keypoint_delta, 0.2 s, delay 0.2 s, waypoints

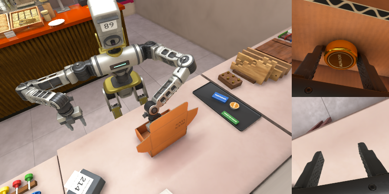R -455 692 486, 0 100 0, 93 0 36, 60. L -5 807 449, 18 94 -28, 85 0 53, 61. Base. Camera 829, -8 72 69, 99 12 0

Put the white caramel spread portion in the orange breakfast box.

R500500500499500501499500501 L500480500 B500500500
